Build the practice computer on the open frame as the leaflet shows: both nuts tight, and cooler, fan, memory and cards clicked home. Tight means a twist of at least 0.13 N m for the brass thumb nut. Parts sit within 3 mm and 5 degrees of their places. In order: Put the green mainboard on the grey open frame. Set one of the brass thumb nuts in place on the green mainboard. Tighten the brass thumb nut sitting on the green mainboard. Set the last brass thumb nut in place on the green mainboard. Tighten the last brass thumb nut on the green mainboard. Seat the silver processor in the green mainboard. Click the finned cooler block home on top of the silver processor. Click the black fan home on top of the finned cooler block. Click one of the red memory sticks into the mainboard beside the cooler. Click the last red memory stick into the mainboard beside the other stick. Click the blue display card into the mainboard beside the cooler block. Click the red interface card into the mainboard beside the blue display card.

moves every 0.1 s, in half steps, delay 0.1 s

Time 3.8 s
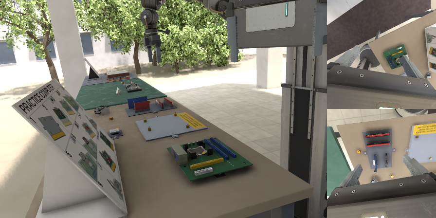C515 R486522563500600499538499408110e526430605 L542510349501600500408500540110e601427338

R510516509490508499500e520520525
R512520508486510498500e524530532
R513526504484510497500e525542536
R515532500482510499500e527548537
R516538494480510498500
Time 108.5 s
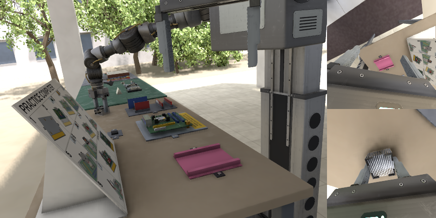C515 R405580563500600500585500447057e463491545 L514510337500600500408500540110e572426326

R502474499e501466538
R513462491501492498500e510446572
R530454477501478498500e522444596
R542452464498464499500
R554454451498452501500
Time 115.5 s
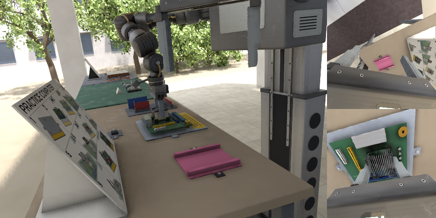C515 R488572491501600500474500597057e459477538 L514510337500600500408500540110e572426326

R500506500
R500506500
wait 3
R500504500
R500504500500500500500
R498504499
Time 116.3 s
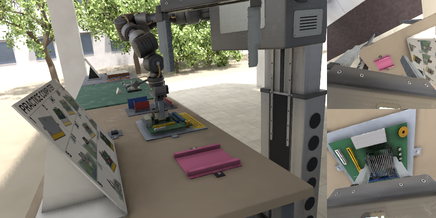C515 R488572491502600500474500597057e459477538 L514510337500600500408500540110e572426326

R499504502
hold
R501504502
hold
R504506501
hold
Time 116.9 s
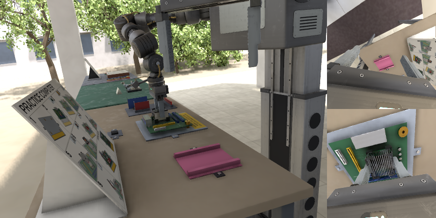C515 R488572491502600500474500597057e459477538 L514510337500600500408500540110e572426326

R502504499
R502504499
R503504497
R501504496
R499504498
R497504497
hold
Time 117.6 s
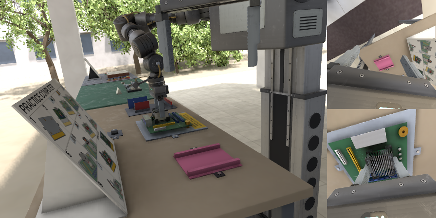C515 R488572491502600501474500596057e459477538 L514510337500600500408500540110e572426326

hold
R496504499
R494506500
R496504501
R497504503
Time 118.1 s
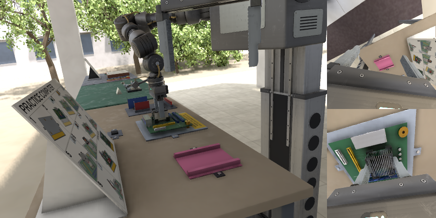C515 R488572491502600500474500596057e459477538 L514510337500600500408500540110e572426326

hold
R497506503
R498506506
R501504504
R503506505
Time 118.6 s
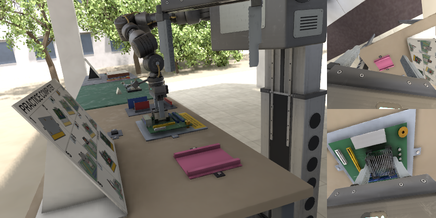C515 R488572492502600500474500597057e459477539 L514510337500600500408500540110e572426326

hold
R505506504
R506504502
R508504502
R506506500
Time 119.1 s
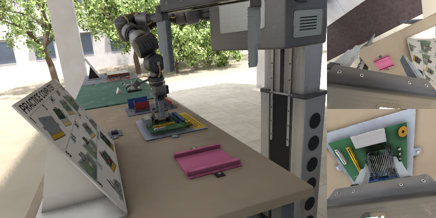C515 R488572492501600500474500597057e459477538 L514510337500600500408500540110e572426326

R507506498
R507504498
R507504496
R508504494
R506504493
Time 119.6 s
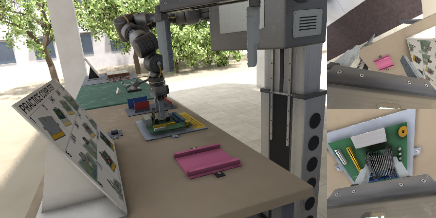C515 R488572491501600501474499597057e459477537 L514510337500600500408500540110e572426326

R505504491
R503504490
hold
R501504490
R500504492
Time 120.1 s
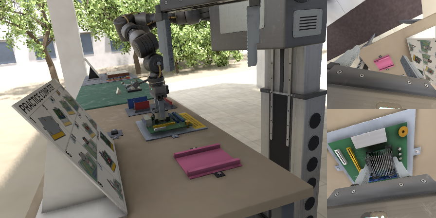C515 R488572491501600502474499597057e459477537 L514510337500600500408500540110e572426326

R500504494
R499504498
R500504500
R499504502
R499504504
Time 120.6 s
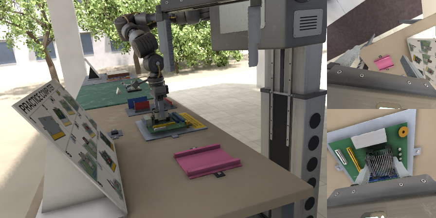C515 R488572491502600500474500597057e459477538 L514510337500600500408500540110e572426326

hold
R501504504
R499504502
R497506503 L498500501
hold
R496504505 L500500500
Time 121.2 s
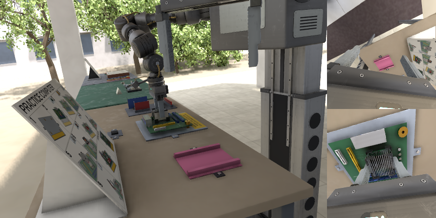C515 R488572492502600500474500597057e459477539 L514510337500600500408500540110e572426326

hold
R496506507
R493506510
R495506511
R494506513
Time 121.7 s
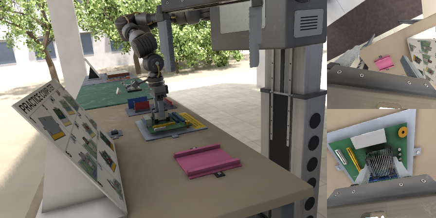C515 R488572492502600499474501597057e460478540 L514510337500600500408500540110e572426326

R497506512502500501500
R500508508
R502508507500500500500
R503510505499500498500
hold
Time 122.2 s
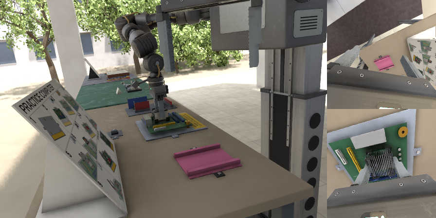C515 R488572492502600499474502597057e460478540 L514510337500600500408500540110e572426326

R501512502
hold
R501514502
R501516502500500500500
hold
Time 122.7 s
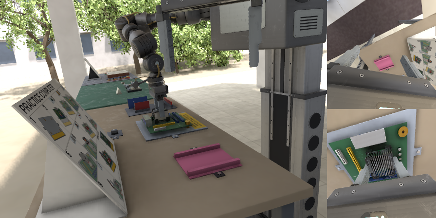C515 R488572492502600499474502597057e460478541 L514510337500600500408500540110e572426326

R501518502500500500500
R501518502502500501500
R501520502
R501522504
R501524504502500499500
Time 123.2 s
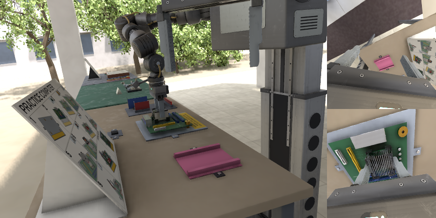C515 R488572492501600500474500597057e459478539 L514510337500600500408500540110e572426326

hold
R498500501500500500500
R498500501
hold
hold
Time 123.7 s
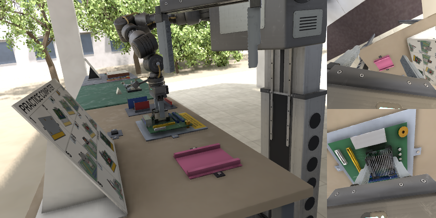C515 R488573491502600500474500597057e459478539 L514510337500600500408500540110e572426326

hold
R498498501
hold
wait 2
R500500500500500500500
hold
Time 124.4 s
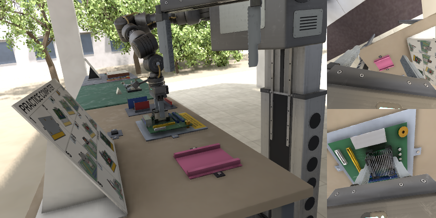C515 R488573491501600500474500597057e459478539 L514510337500600500408500540110e572426326

hold
hold
R500500500500500500510
R500500500500500500509
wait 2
R500492500
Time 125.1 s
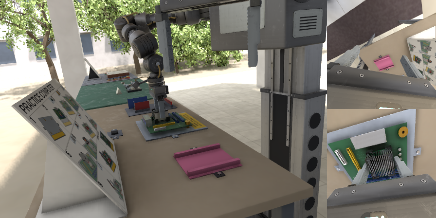C515 R488573491501600500474500597066e459478539 L514510337500600500408500540110e572426326

R499476502
R498458501
R498448501500500500503
R487448502500502500500e497438503
R464462502500508500500e500436513
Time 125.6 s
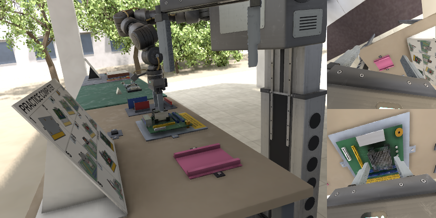C515 R487562492501600500474500597069e459469540 L514510337500600500408500540110e572426326

R434476504500516500500 L500500500
R407488506500522500500
R387498508500524500500
R376506509499526502500
R375512507499528502500
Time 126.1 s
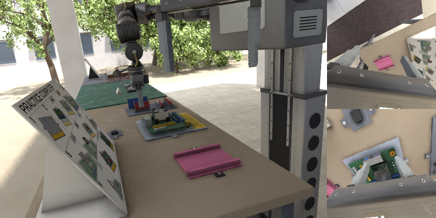C515 R466559493501600500490500600069e460463546 L514510337500600500408500540110e572426326

R375514507499528502500e498502493
R377518508499526502500e496512478
R375520507501526502500e491522466
R377526506501528502500
R377530506499528502500
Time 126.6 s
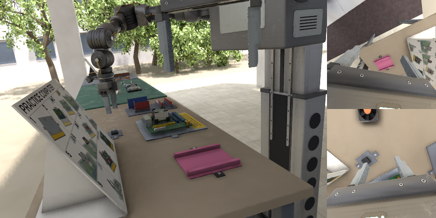C515 R434564495501600500515500599069e460466543 L514510337500600500408500540110e572426326

R386534506499524502500
R398538505501522502500
R415538504501518502500
R443536502501512502500
R469530499501508502500
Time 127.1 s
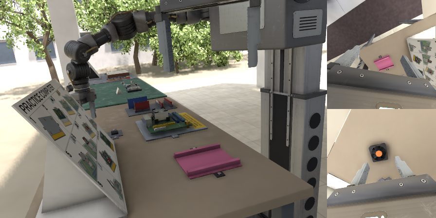C515 R406573496500600499534500594069e459478519 L514510337500600500408500540110e572426326

R488518499
hold
hold
hold
R502512501500498500500
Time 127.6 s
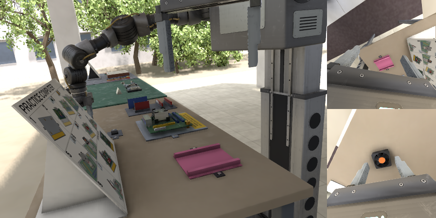C515 R405575496500600500536500593069e459481515 L514510337500600500408500540110e572426326

R504526501500496500500
R504532501
R500528500
R500516500
hold
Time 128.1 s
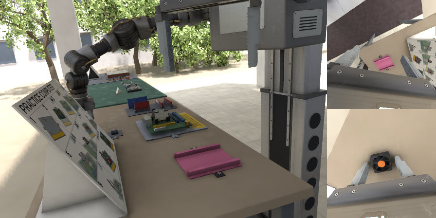C515 R405581496500600500534500594069e460486513 L514510337500600500408500540110e572426326

R500500500
hold
R500500500
R499500502500500500460
R499500502500500500460
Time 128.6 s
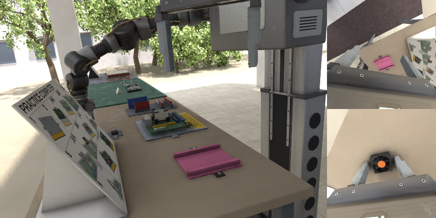C515 R405582496500600500534500594069e461486513 L514510337500600500408500540110e572426326

R500500500500500500460
R500498500500500500460
R500498500500500500490
R500500500500500500490
R500500500500500500490
hold
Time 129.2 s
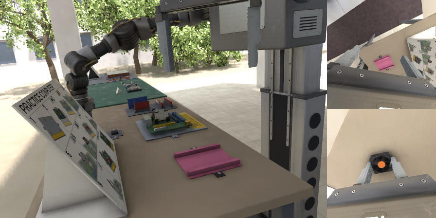C515 R405582496500600500534500594049e461486513 L514510337500600500408500540110e572426326

R502490501
R504472501
R519456499501506498500
R547444497501516498500
R574440497500524500500
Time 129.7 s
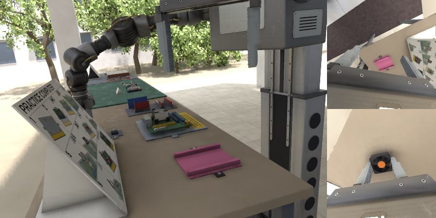C515 R406577496500600500536500593049e459482517 L514510337500600500408500540110e572426326

R593444496498530499500
R608452494498536499500e506468592
R617460491500540500500e509462569
R624468491501540498500e509468553
R628474492499542496500e507476540
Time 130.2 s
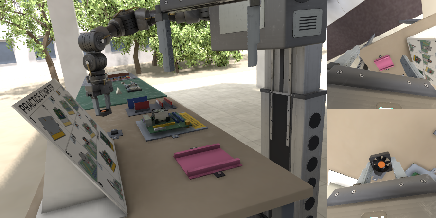C515 R430564495498600500560501580049e459470543 L514510337500600500408500540110e572426326

R628478492499542496500e505476524
R627484494501542498500e502474509
R629490492501542498500e498476491
R629494492501542498500e495488482
R621498492501540496500e493500469
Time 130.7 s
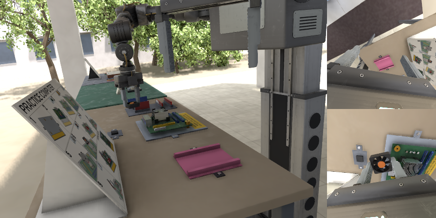C515 R466558493499600499587501550049e460463547 L514510337500600500408500540110e572426326

R608508494501536496500e492512458
R585516496501530498500
R555524497501518498500
R525522499501508498500
R511514499
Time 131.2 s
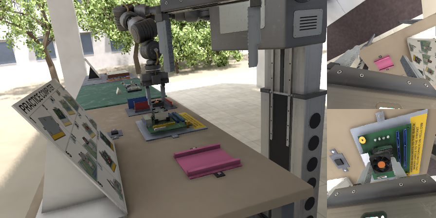C515 R486560491499600500596501527049e459467539 L514510337500600500408500540110e572426326

hold
hold
hold
R500502500
R500506500
R500510500
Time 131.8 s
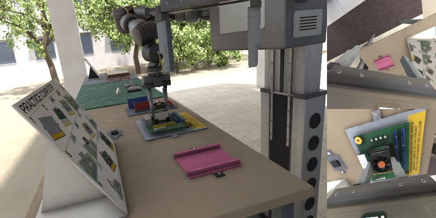C515 R488562491500600500597500526049e459469538 L514510337500600500408500540110e572426326

R500510500
R502512501
R502510501
R500510500
R500512500
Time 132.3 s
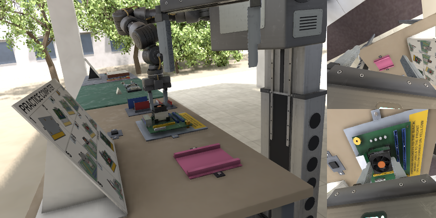C515 R488565491500600500596500526049e459471538 L514510337500600500408500540110e572426326

R500514500
R500518500
R500522500
R500526500
R500528500
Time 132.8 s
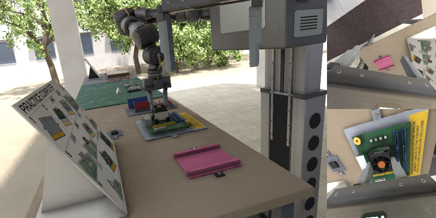C515 R488565491500600500596500526049e459471538 L514510337500600500408500540110e572426326

R498494499
hold
R501492498
hold
hold
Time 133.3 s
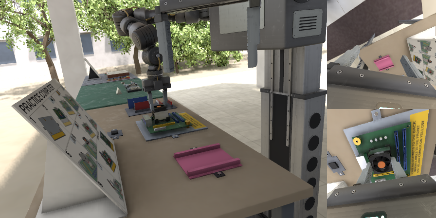C515 R487565491500600500597500526049e459471538 L514510337500600500408500540110e572426326

hold
R501498498
hold
hold
hold
hold
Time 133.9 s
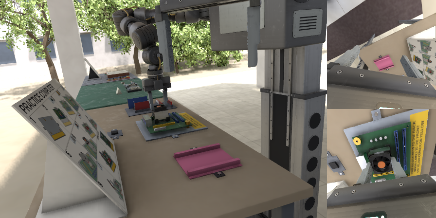C515 R488565491500600501596500526049e459471537 L514510337500600500408500540110e572426326

R501488498
R500480500
R502484501
hold
hold
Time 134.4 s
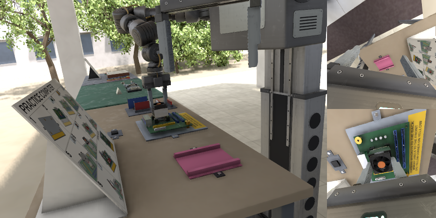C515 R488562491500600500597500526049e459469538 L514510337500600500408500540110e572426326

hold
R500502500
R500506500
R502508501
R502510501
R500510500
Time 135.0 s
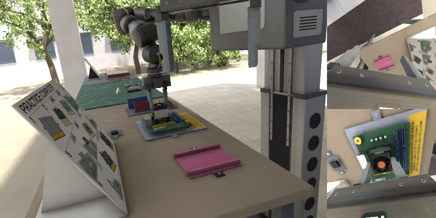C515 R488563491500600500597500526049e459470538 L514510337500600500408500540110e572426326

R500508500
R500510500
R500508500
R502508501
R502510501
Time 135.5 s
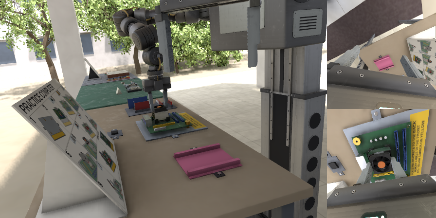C515 R488566491500600500596500526049e459472538 L514510337500600500408500540110e572426326

R502514501
R502518501
R502520501
R502524501
R502528501
R498502499500500500500
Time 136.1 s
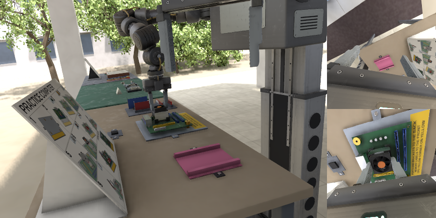C515 R487566491499600500596501526049e459472538 L514510337500600500408500540110e572426326

R500502500
hold
R500502500498500499500
hold
hold
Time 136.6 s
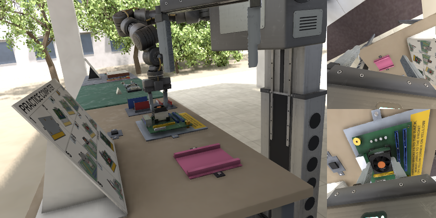C515 R487566491499600500597501526049e459472538 L514510337500600500408500540110e572426326

hold
R502500499
hold
R502500499499500498500
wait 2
R502498499
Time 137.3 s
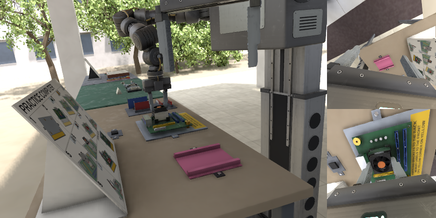C515 R487566491499600500597500526049e459472538 L514510337500600500408500540110e572426326

hold
R502496499
hold
hold
R502500501500500500500
hold
hold
hold
R500500500
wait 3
R500500500500500500511
hold
hold
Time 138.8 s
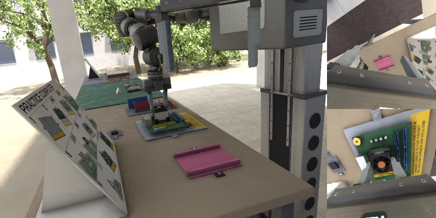C515 R487566491499600500596501526054e459472538 L514510337500600500408500540110e572426326

hold
R502496501
R502480501499500498500e500470500
R501462502499500498461e498448499
R502452509e502444509
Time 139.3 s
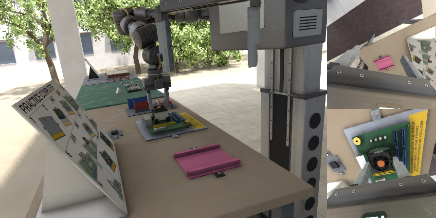C515 R488563491500600500597500526060e459470538 L514510337500600500408500540110e572426326

R505454520500500500500e505456520
R505476545
R507502567
R508530578
R510542574
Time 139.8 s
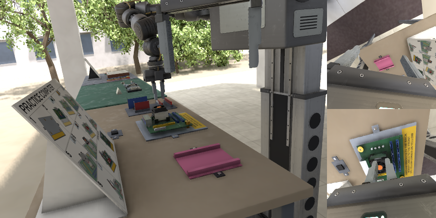C515 R489557502500600500597500526021e460462547 L514510337500600500408500540110e572426326

R506542550 L500500500
R505532526
R502518509
hold
R500500500
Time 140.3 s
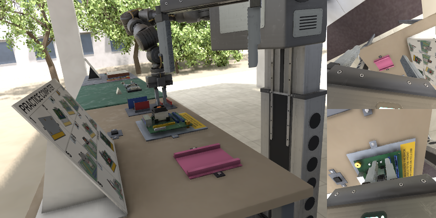C515 R490566511500600500597500526021e464470560 L514510337500600500408500540110e572426326

hold
hold
B495500500
B482500500
B468500500
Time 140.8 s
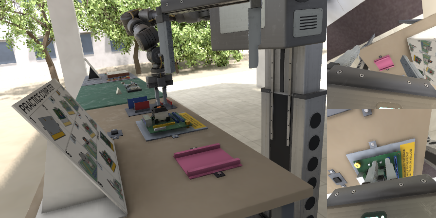C515 R491566511501600500597499526021e465470560 L515511337500600500408500540110e573426326

B460500500
B462500500
B473500500
hold
hold
